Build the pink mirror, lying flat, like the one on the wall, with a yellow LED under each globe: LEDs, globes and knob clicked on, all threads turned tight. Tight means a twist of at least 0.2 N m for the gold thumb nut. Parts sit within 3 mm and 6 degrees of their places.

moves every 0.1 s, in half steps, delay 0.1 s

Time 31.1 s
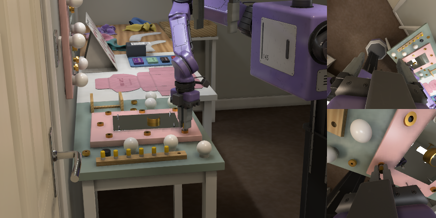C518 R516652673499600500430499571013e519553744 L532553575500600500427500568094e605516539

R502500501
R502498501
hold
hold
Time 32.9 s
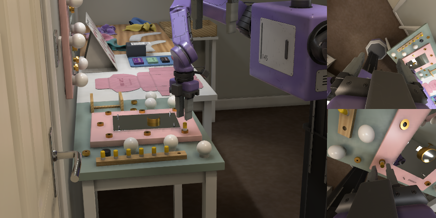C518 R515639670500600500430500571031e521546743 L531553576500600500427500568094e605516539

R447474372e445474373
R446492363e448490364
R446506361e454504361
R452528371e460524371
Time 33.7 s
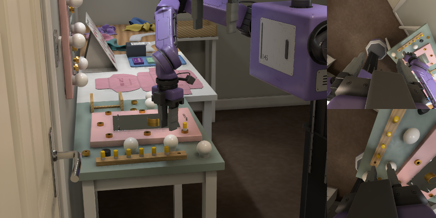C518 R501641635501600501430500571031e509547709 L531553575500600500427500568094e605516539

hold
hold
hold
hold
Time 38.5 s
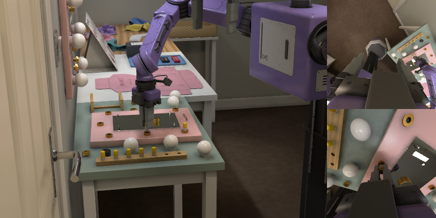C518 R484650669500600500430500571013e515554737 L531553575500600500427500568094e605516539

R500514500
R500516500
R500516500
R500518500
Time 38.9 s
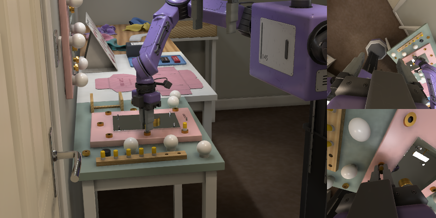C518 R484652669500600500430500571013e514555736 L531553575500600500427500568094e605516539

R500522500
R500526500
R500530500
hold
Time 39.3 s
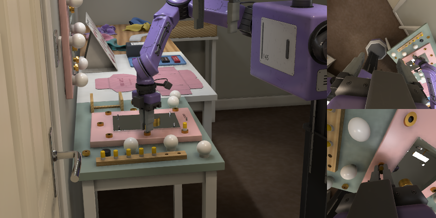C518 R484652669500600500430500571013e514555735 L532553576500600500427500568094e605516539

hold
hold
R500514500
R500500500
R500498500
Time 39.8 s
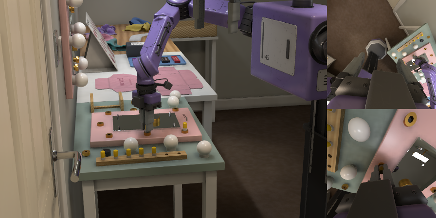C518 R484652669499600500430499571013e514555735 L532553575500600500427500568094e605516539

R500496500
hold
hold
hold
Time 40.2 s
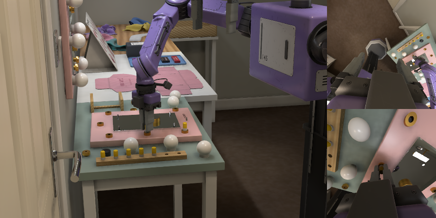C518 R484652669500600500430500571013e514555736 L531553575500600500427500568094e605516539

hold
R500500500500500500500
hold
hold
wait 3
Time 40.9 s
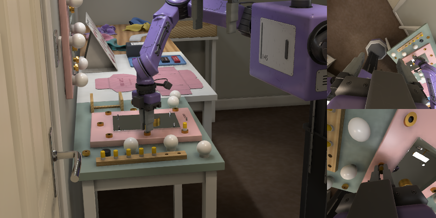C518 R484652669500600500430500571013e514555736 L531553575500600500427500568094e605516539

hold
R500500500
R500500500500500500514
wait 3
R500496500
R502478501
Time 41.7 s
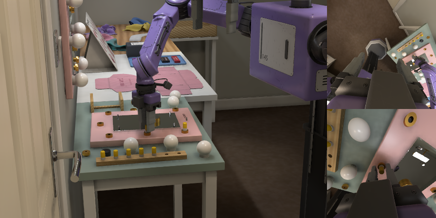C518 R484652669500600500430500571027e514555736 L531553575500600500427500568094e605516539

R501452498
R497420489
R491398473501500498504e508458494
R479406438e491464458
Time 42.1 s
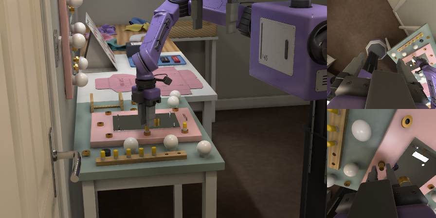C518 R484644669499600500430500571027e516550737 L531553575500600500427500568094e605516539

R468428402
R460458373
R453482359
R454502355e466518358
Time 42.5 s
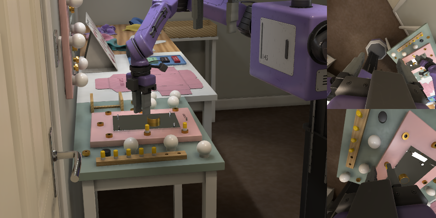C518 R479633654501600500430500571031e511546721 L531553575500600500427500568094e605516539

R455522359499500502500e473536360
R464552380e479556376
R471578407
R482584443
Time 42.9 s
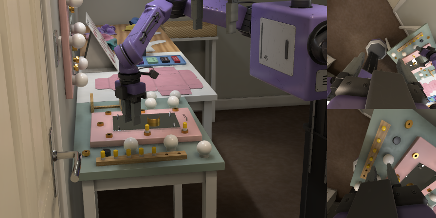C518 R473635635501600501430500571031e508551705 L531553575500600500427500568094e605516539

R489572470
R496548491
hold
hold
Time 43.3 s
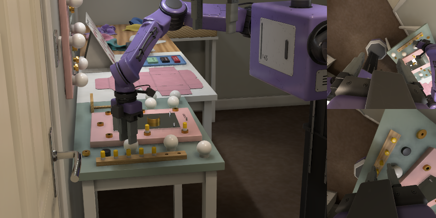C518 R471648628500600500430500571031e507559695 L531553575500600500427500568094e605516539

hold
hold
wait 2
R499508502
R498520499
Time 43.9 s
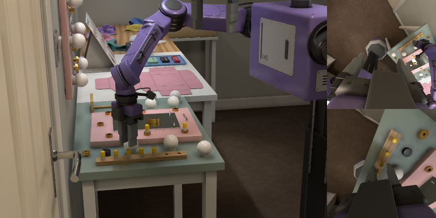C518 R471648628500600500430500571031e507559695 L531553575500600500427500568094e605516539

R498534499
R500542500
R500542500
R500534500
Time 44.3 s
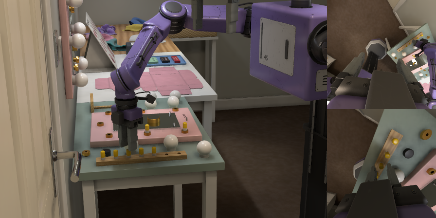C518 R470652628500600500430500571031e507561694 L531553575500600500427500568094e605516539

R500522500
hold
hold
R500500500500500500469
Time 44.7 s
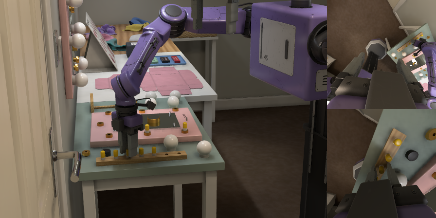C518 R470657628500600500430500571031e507564693 L531553575500600500427500568094e605516539

hold
hold
hold
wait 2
R500482500e499496510
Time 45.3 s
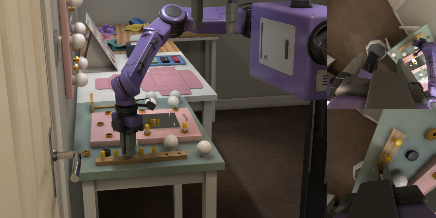C518 R470657628500600500430500571013e507564693 L531553575500600500427500568094e605516539

R497462505
R487438525
R476426551500502500500
R463438583500506500500
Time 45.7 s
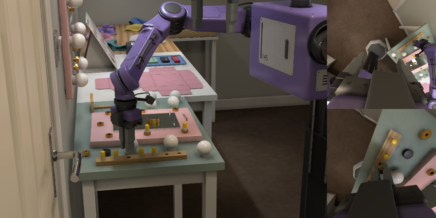C518 R469649631500600500430500571013e507560698 L531553575500600500427500568094e605516539

R450458609500510500500e502478585
R441480625501510498500e503496588
R438492630501510498500
R438502628501510498500
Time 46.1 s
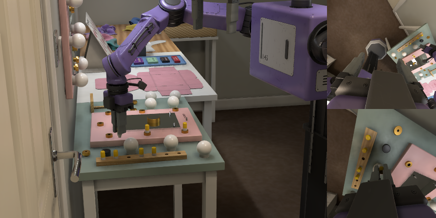C518 R460644649500600500434500575013e507557711 L531553575500600500427500568094e605516539

R445510618500510500500
R457518590
R471524561
R485522533502502501500
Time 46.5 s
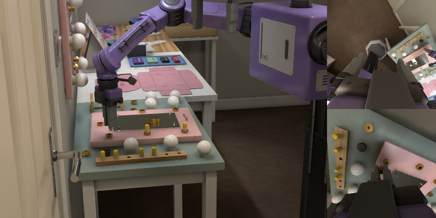C518 R453646664500600499437501578013e508559719 L531553575500600500427500568094e605516539

hold
hold
hold
hold
hold
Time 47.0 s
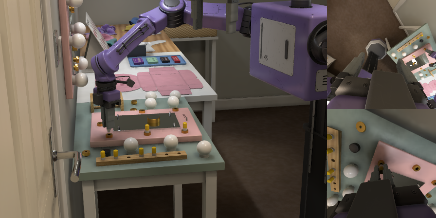C518 R452648666500600500437500578013e508559719 L531553575500600500427500568094e605516539

hold
R501504498
R501508498
R501512498e499514502
R501514498e498514499
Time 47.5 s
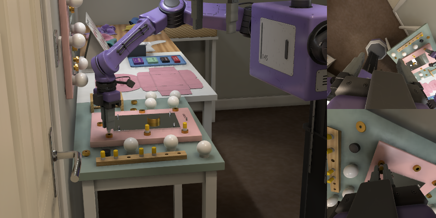C518 R452649666500600500437500578013e508560719 L531553575500600500427500568094e605516539

R500514500
R500516500
R500516500
R500520500
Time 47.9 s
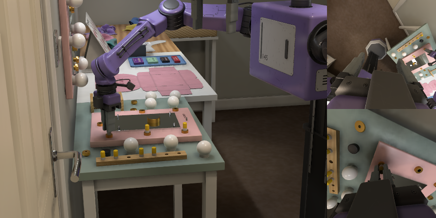C518 R452651666500600500437500578013e507562719 L531553575500600500427500568094e605516539

R500522500
R502528501
R502534501
R502538501
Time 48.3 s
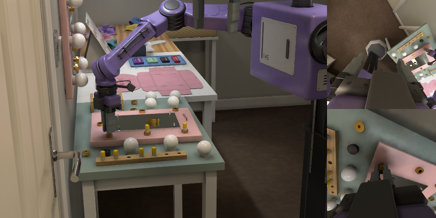C518 R452652666499600500438499578013e507562718 L532553575499600500427499568094e605516539

R501540502
hold
hold
hold
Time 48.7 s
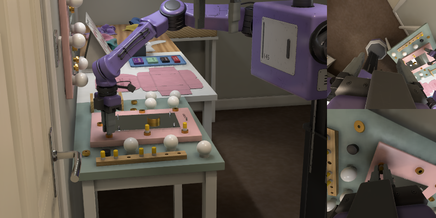C518 R452652666499600500437499578014e507563718 L532553575499600500427499568094e605516539

R502516501
R502500501
R502496501
hold
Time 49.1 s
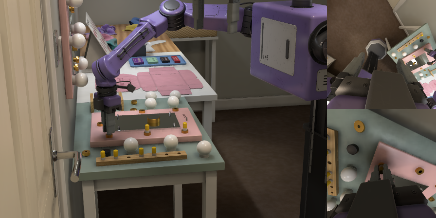C518 R452652666500600500437500578013e507562718 L531553575500600500427500568094e605516539

R500496500500500500500
hold
hold
hold
R500496500500500500514
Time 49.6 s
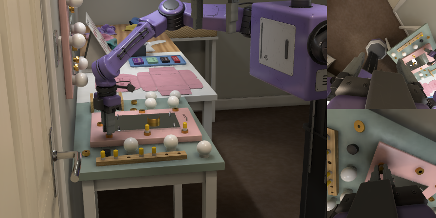C518 R452652666500600500437500578013e507562718 L531553575500600500427500568094e605516539

hold
hold
R502500501
R502498501
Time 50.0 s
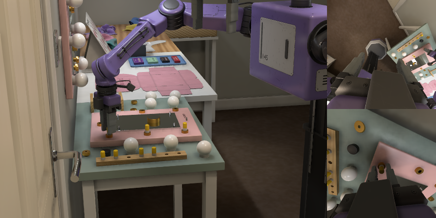C518 R452652666500600500437500578027e507561718 L531553575500600500427500568094e605516539

R500484500
R500464500
R503434497e505476514
R509412488
R528408464
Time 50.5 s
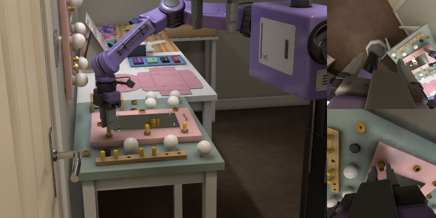C518 R452647666500600500437500578027e508559719 L531553575500600500427500568094e605516539

R548420438501500498504
R567446414
R578470401e500468461
R584488394e498476452
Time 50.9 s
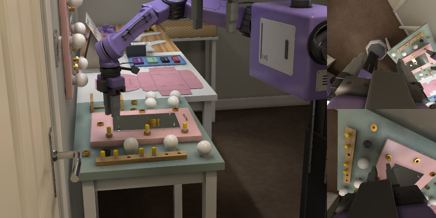C518 R459634656500600500437500578027e509550717 L531553575500600500427500568094e605516539

R585498390e497484443
R585512392e496492437
R579530397
R566556416
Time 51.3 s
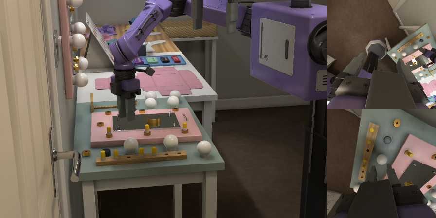C518 R472634640500600500437500578031e508549707 L531553575500600500427500568094e605516539

R548576438
R528578464
R515566483e494534478
R505542495498500501500e494528492
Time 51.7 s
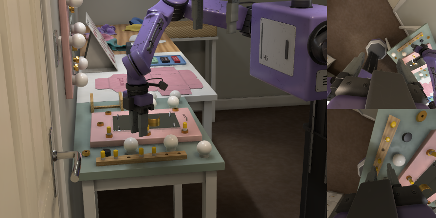C518 R480643630500600501437500578031e508552700 L531553575500600500427500568094e605516539

Re496516499
hold
hold
hold
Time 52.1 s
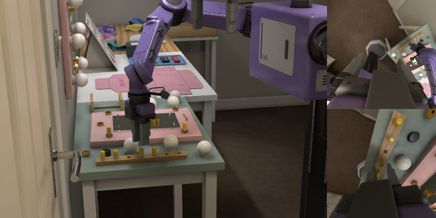C518 R480648629500600500437500578031e507555699 L531553575500600500427500568094e605516539

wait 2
R500508500
R500520500
R501534498
R501542498
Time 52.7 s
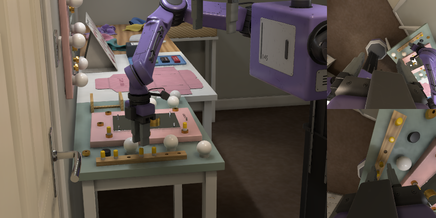C518 R480650630500600500437500578031e507556699 L531553575500600500427500568094e605516539

R501542498
R500534500
R500522500
hold
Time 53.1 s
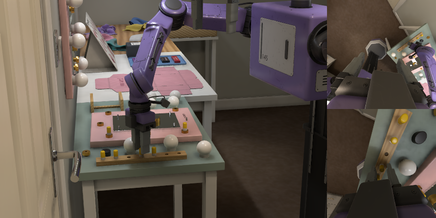C518 R480656629500600500437500578031e507559697 L531553575500600500427500568094e605516539

hold
R500500500500500500469
hold
hold
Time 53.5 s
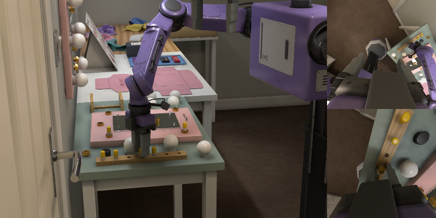C518 R480657629500600500437500578026e507559697 L531553575500600500427500568094e605516539

hold
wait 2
R499484502
R502464507e500482515
R508440525e502464538
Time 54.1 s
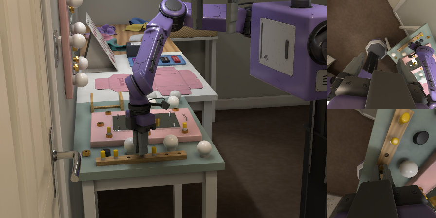C518 R480656629500600500437500578014e507559697 L531553575500600500427500568094e605516539

R516428550e506450562
R523436583e511448590
R532454610e517456612
R538476628e523470622
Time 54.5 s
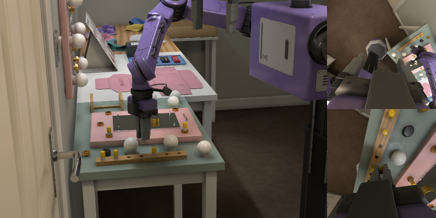C518 R483645640499600499437500578014e508551710 L531553575500600500427500568094e605516539

R540490635e532480629
R541498639e540488629
R541500639e550498631
R543500640e560508632
